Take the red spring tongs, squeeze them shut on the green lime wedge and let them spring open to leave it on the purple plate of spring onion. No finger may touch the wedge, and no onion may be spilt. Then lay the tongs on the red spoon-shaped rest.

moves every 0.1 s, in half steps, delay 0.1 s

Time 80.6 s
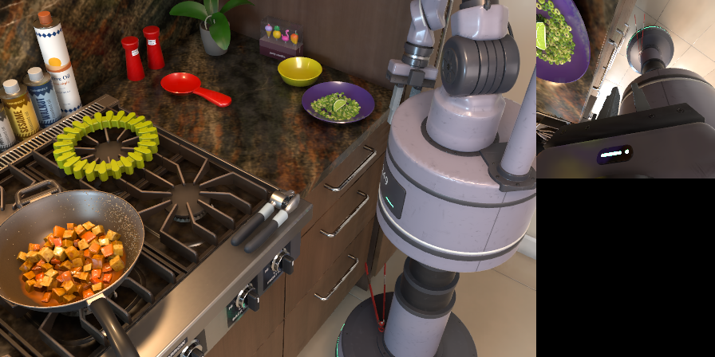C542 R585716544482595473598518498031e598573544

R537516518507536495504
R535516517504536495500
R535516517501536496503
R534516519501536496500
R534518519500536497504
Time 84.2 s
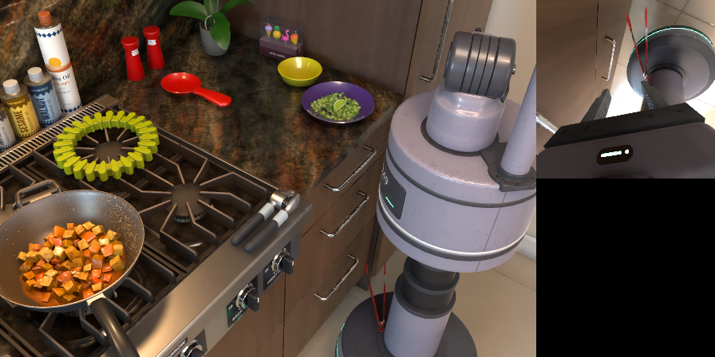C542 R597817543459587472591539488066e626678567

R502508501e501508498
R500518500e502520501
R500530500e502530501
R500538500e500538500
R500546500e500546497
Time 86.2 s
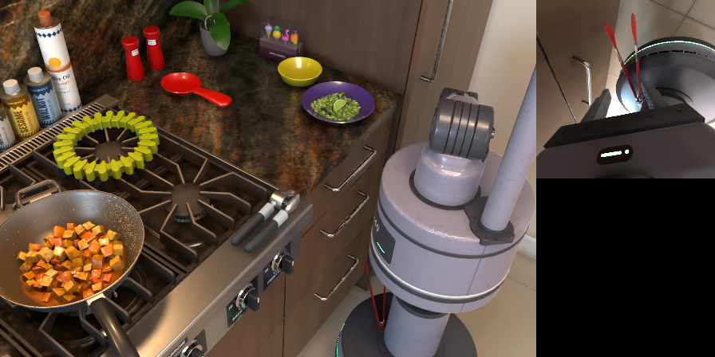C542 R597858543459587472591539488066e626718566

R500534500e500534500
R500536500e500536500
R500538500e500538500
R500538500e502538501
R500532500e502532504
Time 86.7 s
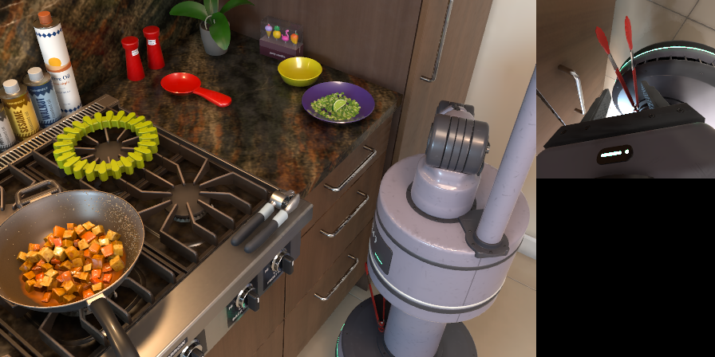C542 R597869543459587472591539488066e626730566

R500522500e502522507
R502512501
R500504500
hold
hold
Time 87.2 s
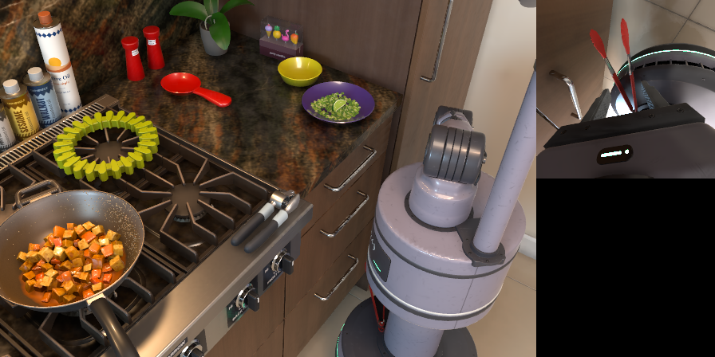C542 R597872543459587472591539488066e626733567

hold
hold
hold
hold
hold
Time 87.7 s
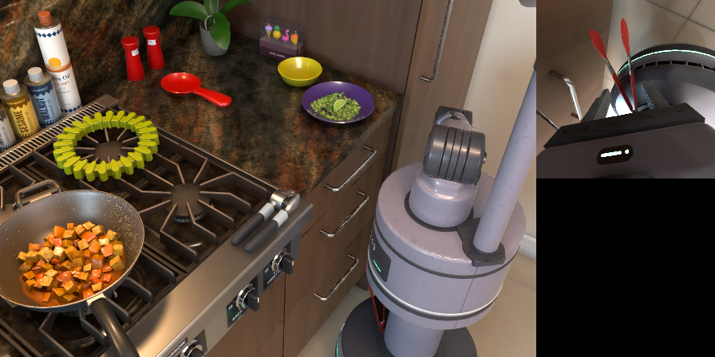C542 R597872543459587472591539488066e626733567

hold
R495506488500496494497
R488512477498494487493
R485516474497492485500
R485516474497492485500
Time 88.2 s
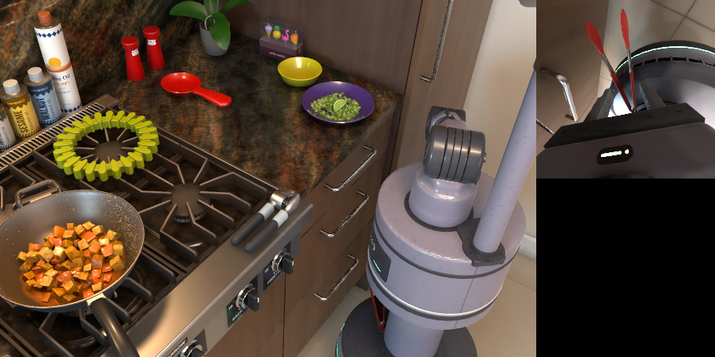C542 R595874539467589469594532492059e619734568

R487520478497494485500
R489522482498496487497
R490522487498498490500
R493520489498500490500
R497514495
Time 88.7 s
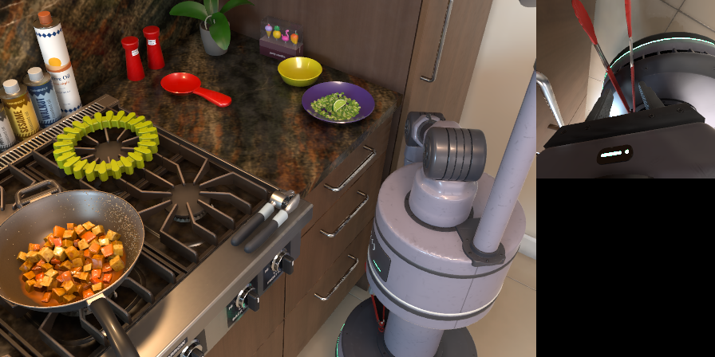C542 R592879534478591466598521494056e609738568

hold
hold
hold
hold
hold
hold
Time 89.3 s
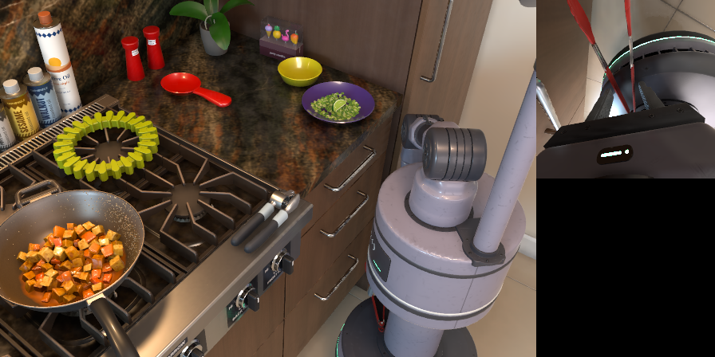C542 R592881534479592466598520494056e607739568

hold
hold
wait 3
R503502500500502497497
R506502500500504497500
R506502500501506498500
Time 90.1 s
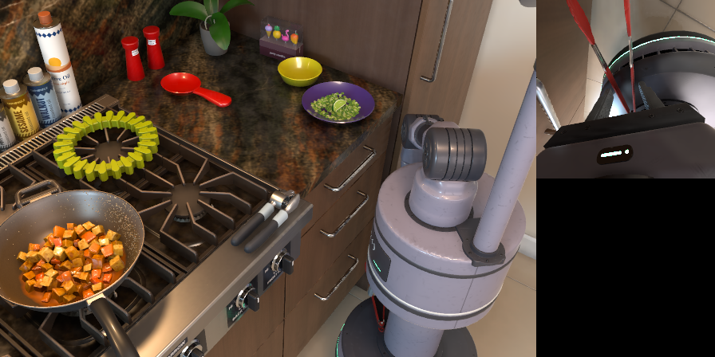C542 R592881534480592466598519493056e607739568

R506502500501506496500
R506502500501506496497
R506502502501506496500
R507502501501506496500
R507502501501506496500
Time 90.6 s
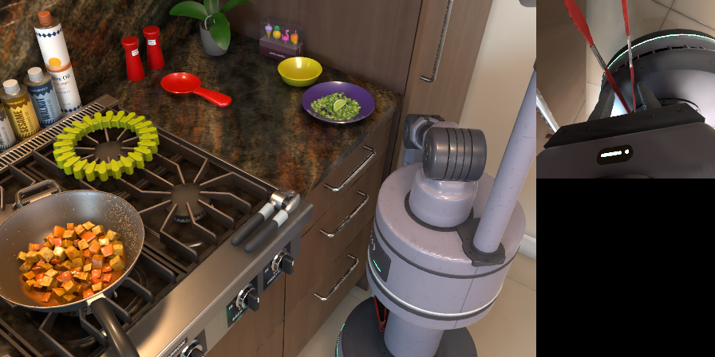C542 R594881534481593468598516488050e608739568

R506502500501506496500
R506502500501506496500
R507502501500506497500
R508502499500506497500
R506502500501506496500
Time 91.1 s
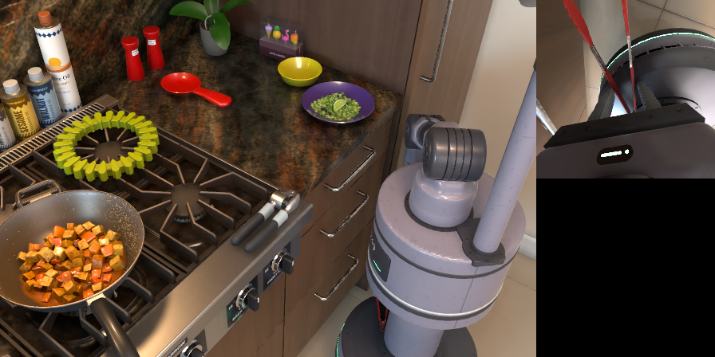C542 R595882534482593469597513482050e609739567

R506502500501506496500
R506500500501506496500
R507500498501506496500
R506502500501504496500
R506502500500504497500
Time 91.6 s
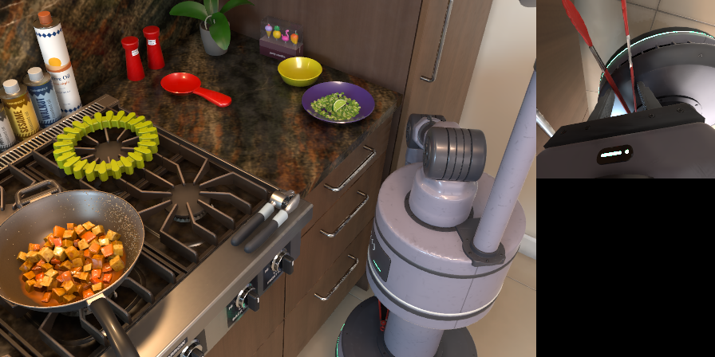C542 R597882534483594471597510476050e610739567

hold
hold
hold
hold
hold
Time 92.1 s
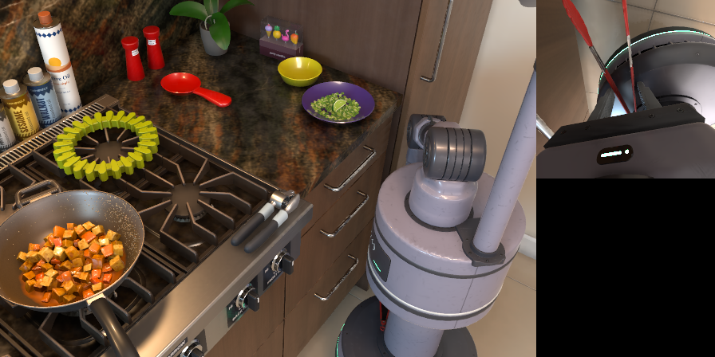C542 R598882534484594472596509475050e610739567

hold
hold
R502500501501500498497
hold
R500502500
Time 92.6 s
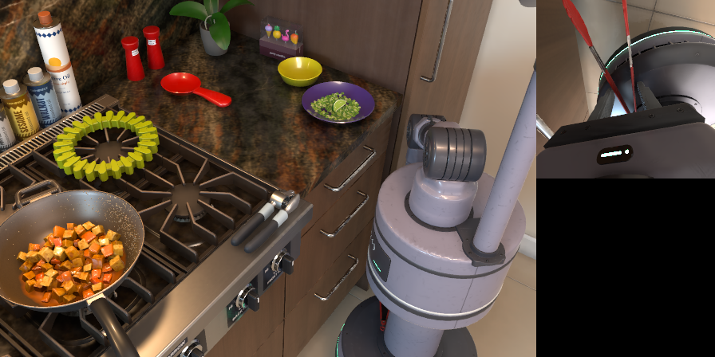C542 R598882534484595472596509475050e610739567

hold
hold
R500500500500500500460
R500500500500500500460
R500500500500500500490
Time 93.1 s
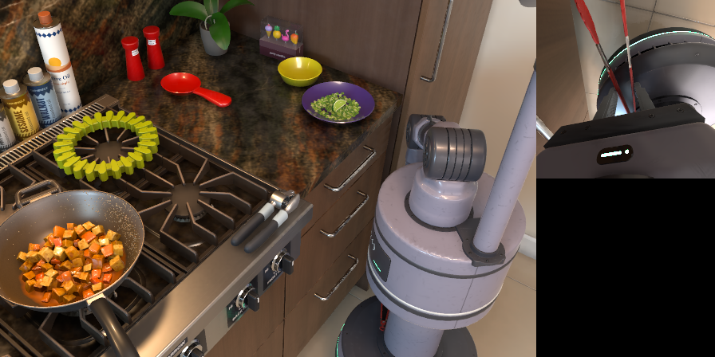C542 R598882534485595472596508475026e610739567

R500500500500500500494
R500500500500500500491
R500500500500500500491
R500500500500500500492
R500500500500500500494
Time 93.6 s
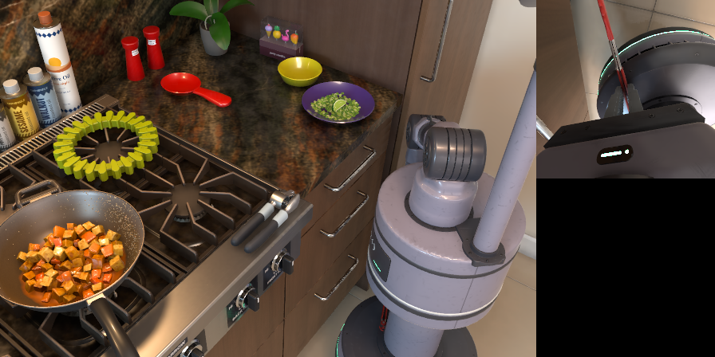C542 R598882534484595472596508474012e610739567

R500500500500500500494
R502500501500500500494
hold
hold
hold
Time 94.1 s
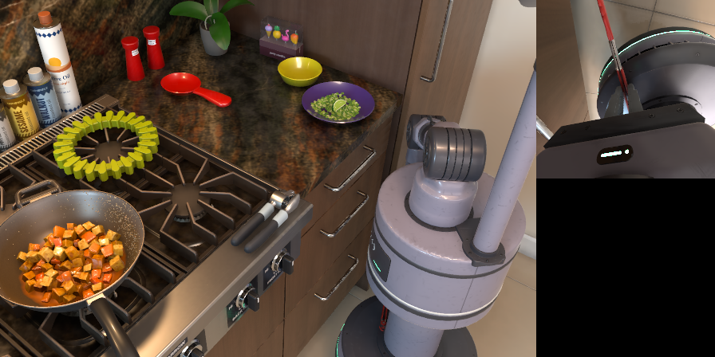C542 R598882534484595472596509474011e610739567

hold
R502496501
R502492501
R503486500
R504484498
R504488498
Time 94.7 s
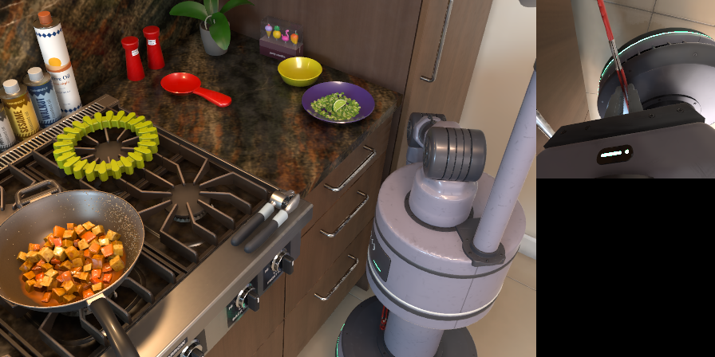C542 R598881534484595472596508474011e611737568

hold
hold
hold
hold
hold
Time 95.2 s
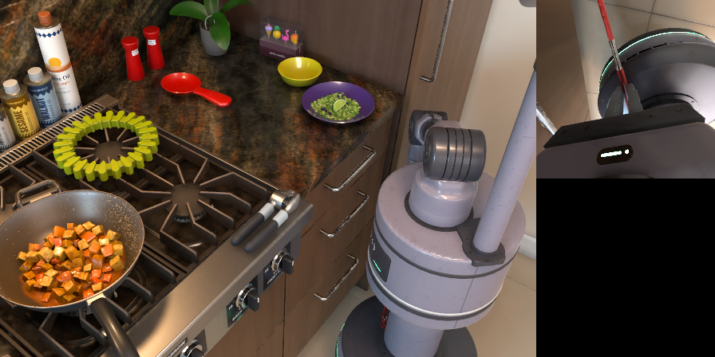C542 R599880534484595473596508474011e611737568

R504496501498504499500
R509496508500510497500
R514492517501514498500
R519488524503520497500
R526480535504526498500
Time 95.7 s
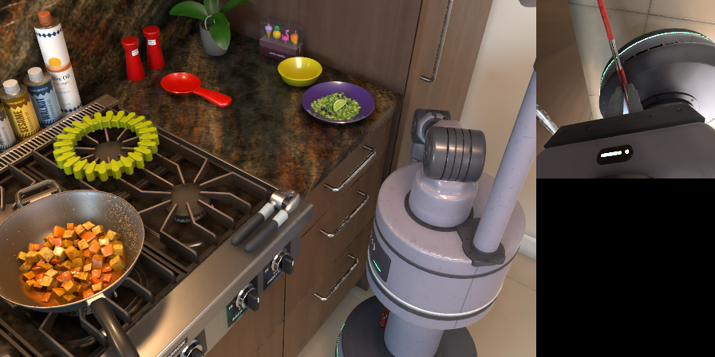C542 R601878537483595474594507465011e616735569

R529472549506528500500
R530462560506530502500
R531452571509532505500
R532442574511532509500
R531434571511530512500
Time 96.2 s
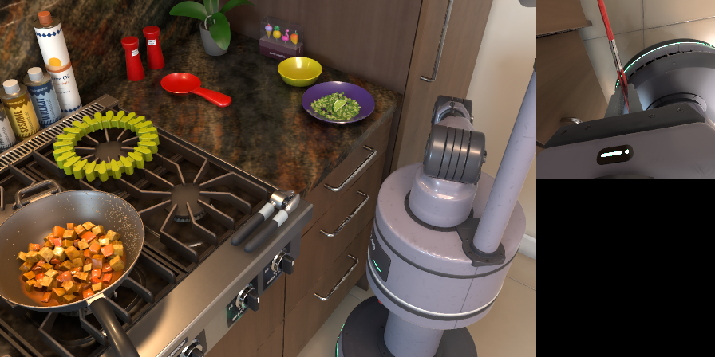C542 R609868553475596487580512441011e630722570

R531428568510528513500
R535426564510528513500
R535422558507526514500
R533418554507524514500
R528414547505520512500
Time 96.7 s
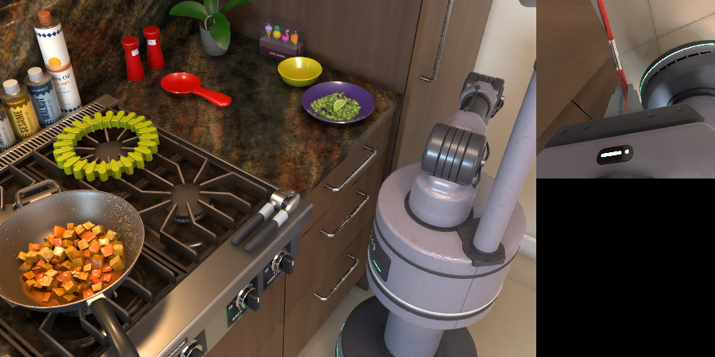C542 R617850569464593502561525425011e642706568

R525410542504514511500
R519408537504510511500
R514404533502508510500
R509402529499506510500
R507402522498504509500
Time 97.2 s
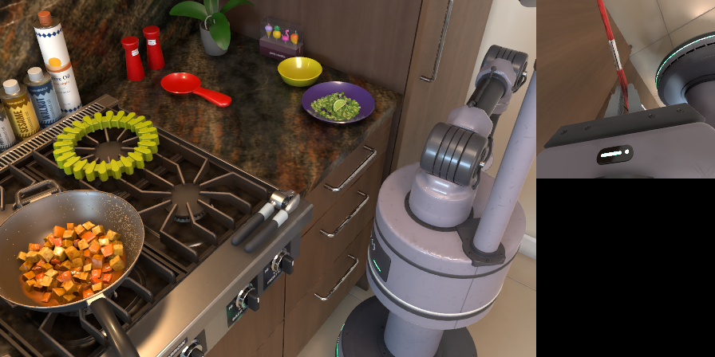C542 R624822581456589511546533418011e648680564

R507400516498502506500
R507398514496502505500
R506398508493502502500
R506400502493502499500
R506400500494502498500
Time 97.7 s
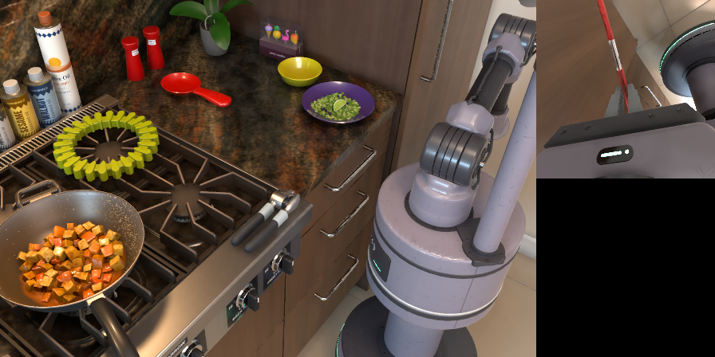C542 R626797585454588511542532415011e645660558

R505398497494504498500
R504398493493506496500
R503400490491508495500
R501402483490510494500
R499402476491510492500
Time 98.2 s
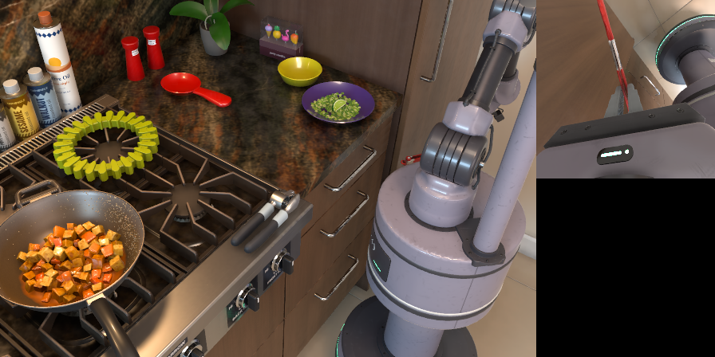C542 R628769584459591509538526411011e636637545

R496404468491508489500
R492408459491504489500
R488412453488502490500
R480418449488500490500
R470426448488496490500
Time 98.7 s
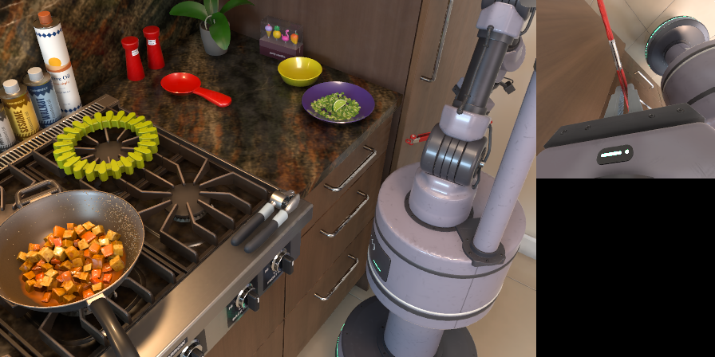C542 R627740572470595504533514407011e618617520

R462436449488492490500
R460452458490490494500
R462464465491488498500
R468476476493490499500
R476484482494492500500
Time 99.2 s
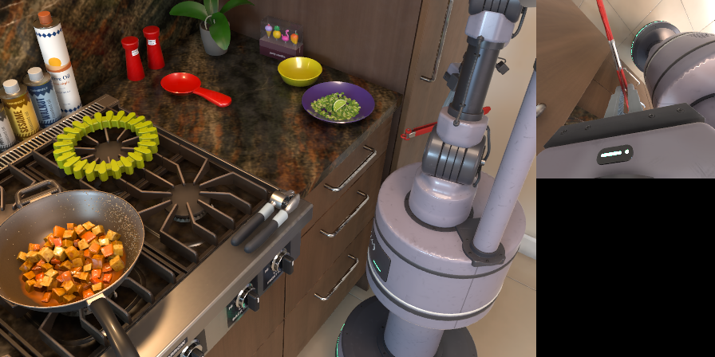C542 R618727561477597495540505408011e608612506

R487492491
hold
hold
hold
R488490492498496499500
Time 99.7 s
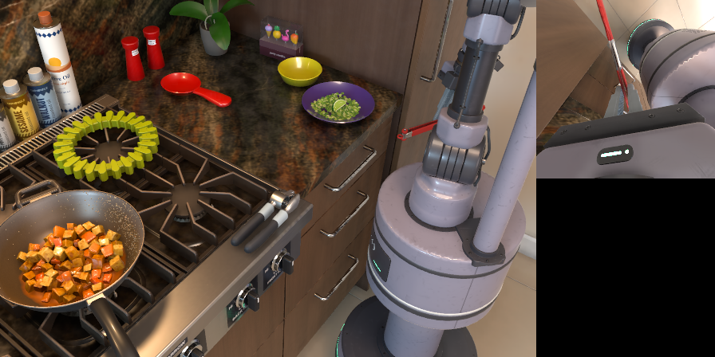C542 R615725559477597492543503410011e607612504

R476480482497490497500
R461470472497484497500
R449464470496480499500
R438458468494472500500
R431454470494466500500
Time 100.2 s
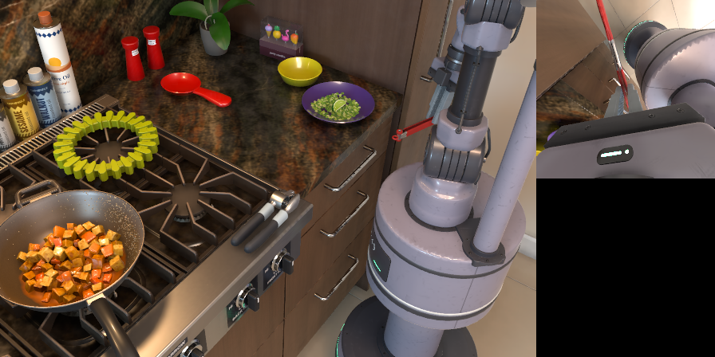C542 R607719553481597488552500415011e603611496

R429456476493466502500
R431460483493466505500
R435462490496464507500
R437466494499464507500
R437470497499466507500
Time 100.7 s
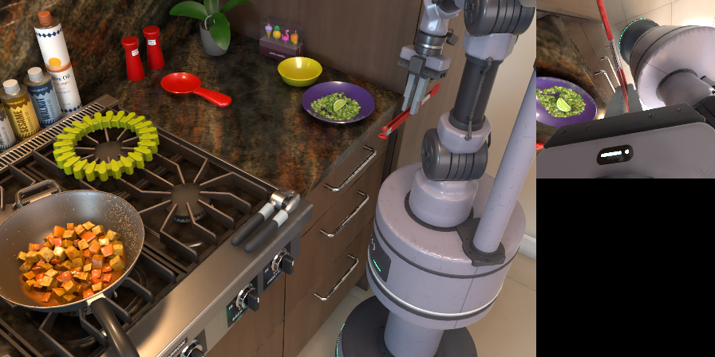C542 R587707547486597478579498439011e603611488

R441472502499466507500
R445476503500464506500
R446480504500464506500
R448484506500466506500
R449488507502466504500
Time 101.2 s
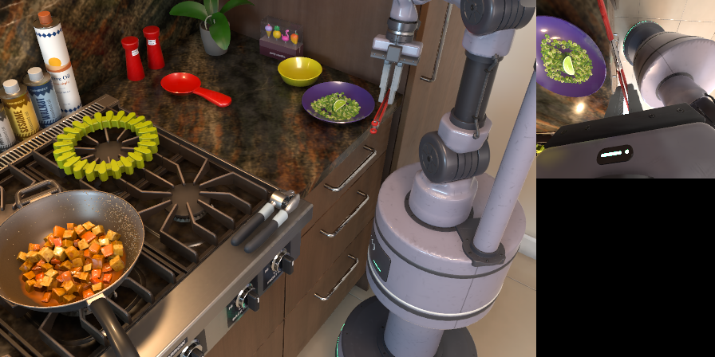C542 R571700548491596475595501469011e602611493

R452492507502464504500
R451496505502464504500
R449496507502466504500
R449498507503466503500
R451500505503464503500
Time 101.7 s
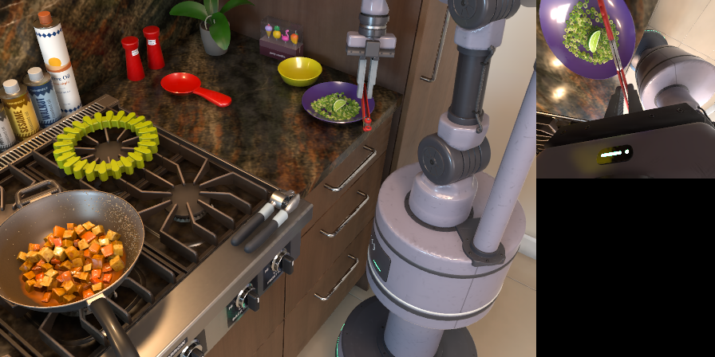C542 R559698549497597474600503499011e599611499

R449500504502464504500
R448502503502464504500
R446504502503464503500
R446506499503466503500
R446508499502466501500
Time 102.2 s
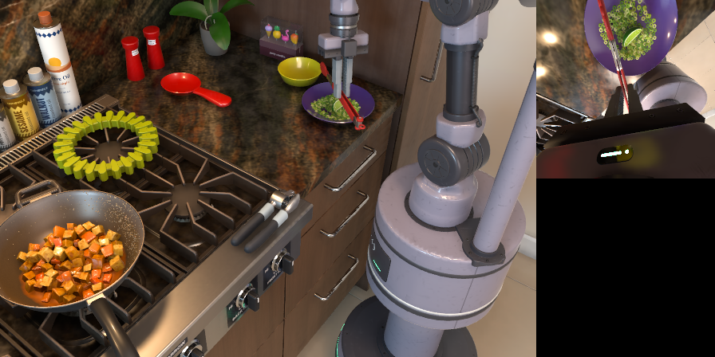C542 R544699550505597477593504536011e590613507

R446510499502464501500
R446512496502464501500
R445512490502464501500
R444512489502464501500
R444514489502466501500
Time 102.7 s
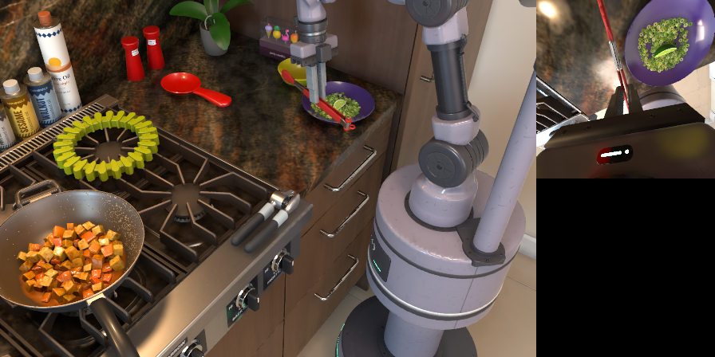C542 R531702548512597481578503563011e581616511

R446518486500466500500
R446520483500464500500
R448524484501464498500
R452530485501466498500
R458536488501468498500
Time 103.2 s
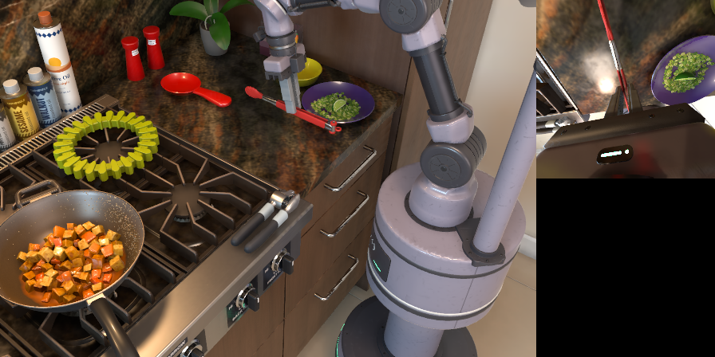C542 R516707544519597487553501585011e569620513

R466542487501474498500
R473546488502482501500
R483538489500490503500
R492526491
R497512495
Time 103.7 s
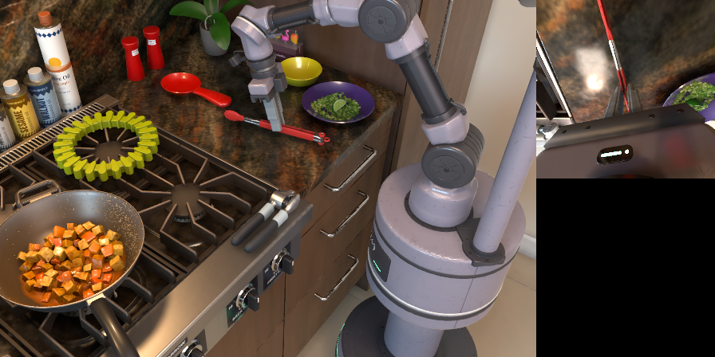C542 R508718541523597492534500594011e560625513

R498504499
hold
R500500500
hold
hold
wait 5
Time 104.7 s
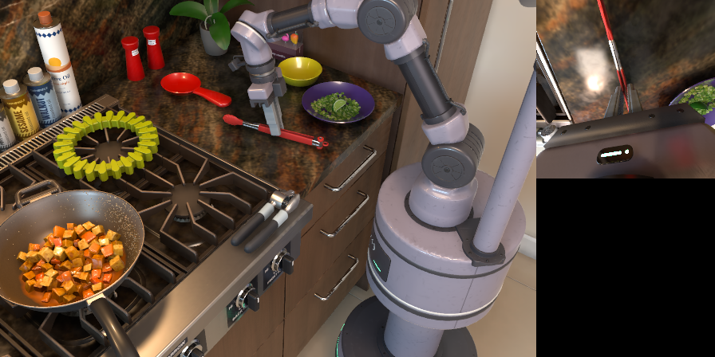C542 R508719540522597492534500594011e560625513

hold
R500504500498500499500
R500510500498500496500
R499512502498500496500
R500510500498500496540
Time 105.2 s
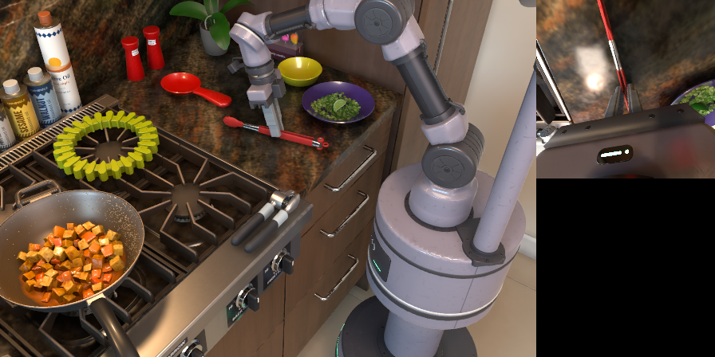C542 R508721540525596491534500594011e558627514

R500506500500500497540
R500504500500500500540
R500504500500500500540
R500504500500500500537
hold
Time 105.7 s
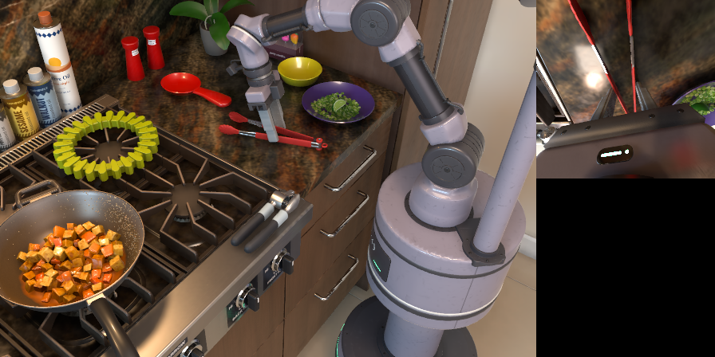C542 R508722540526596490535500594051e557627514

hold
hold
R499500502502500501500
R499504502504498508500
R496508502506498518500
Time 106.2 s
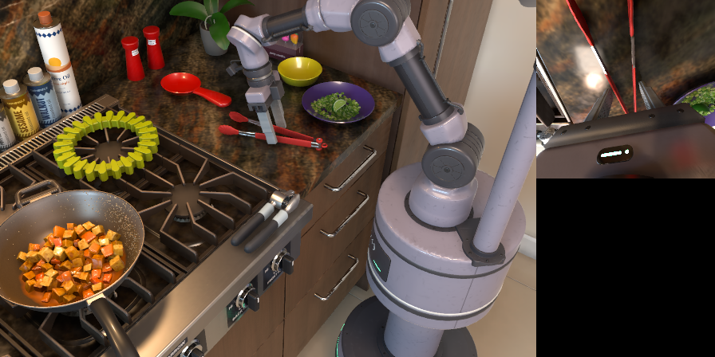C542 R507722540524597492534500594058e558626514

R496506502509498526500
R496504502513500532500
R497502500514500536500
R497500500513500537500
R499498502513500537500
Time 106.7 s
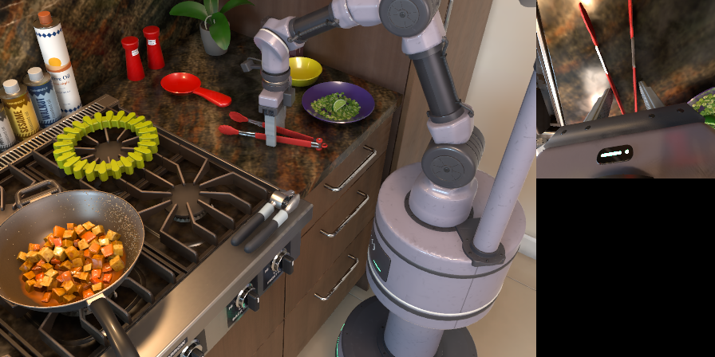C542 R506724541494600502533500594058e573618508

R499496502513500534500
R500496500509500529500
R499496502507500522500
R499498502505500512500
hold
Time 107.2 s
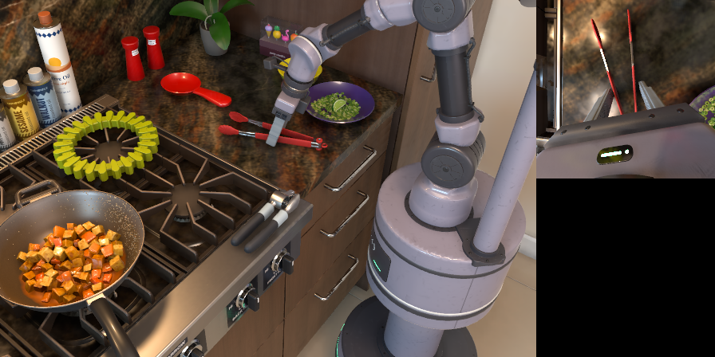C542 R506723541472595510533500594058e583614503

hold
R500500500500500500460
R500500500500500500460
R500500500500500500460
hold
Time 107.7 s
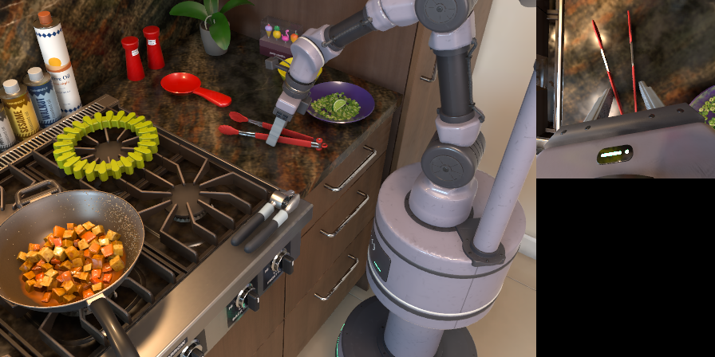C542 R506723541471595510533500594058e584614502

hold
R500500500500500500460
hold
hold
hold
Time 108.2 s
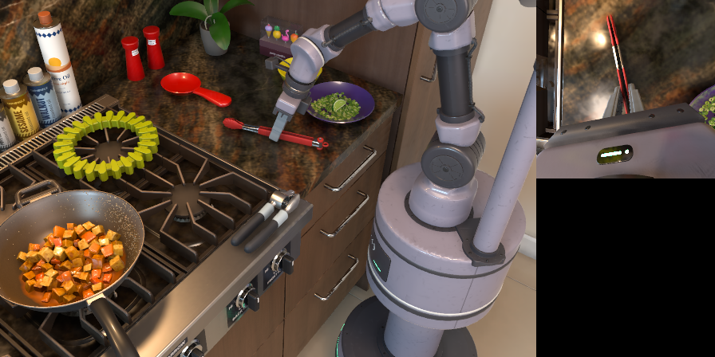C542 R506723541471595510533500594012e584614502

hold
hold
hold
hold
hold
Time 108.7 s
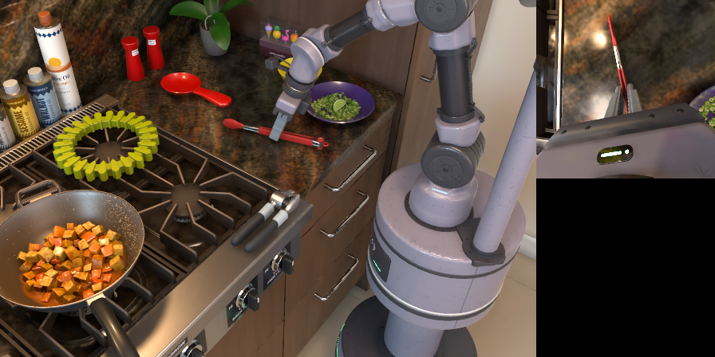C542 R506723541471595510533500594011e584614502

hold
hold
hold
hold
hold
hold
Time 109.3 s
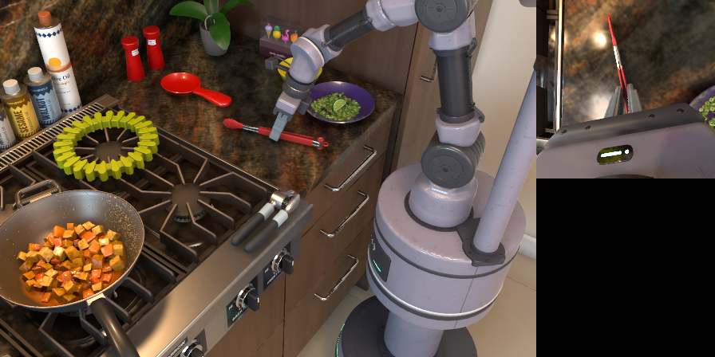C542 R506723541471595510533500594011e584614502

hold
hold
hold
hold
hold
hold
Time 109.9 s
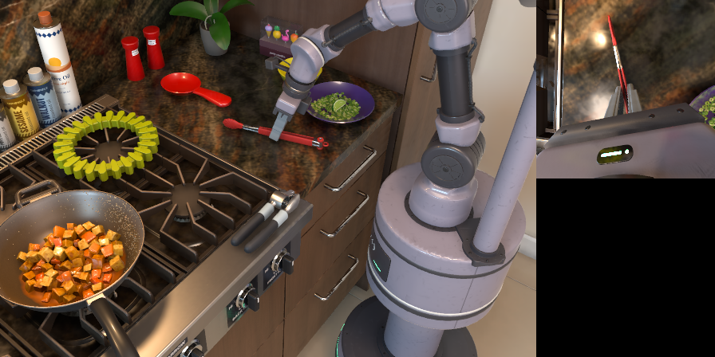C542 R506723541471595510533500594011e584614502

hold
hold
hold
hold
hold
hold
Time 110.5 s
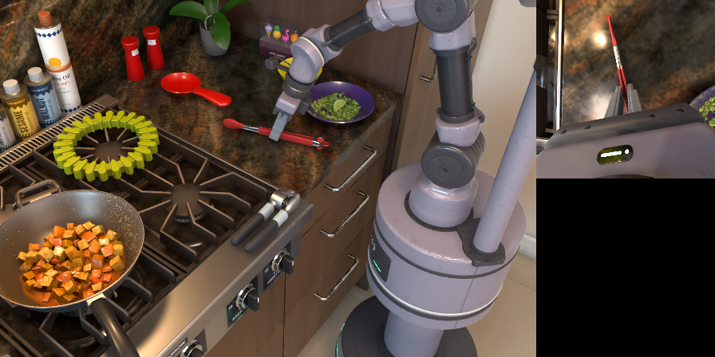C542 R506723541471595510533500594011e584614502

hold
hold
hold
hold
hold
hold
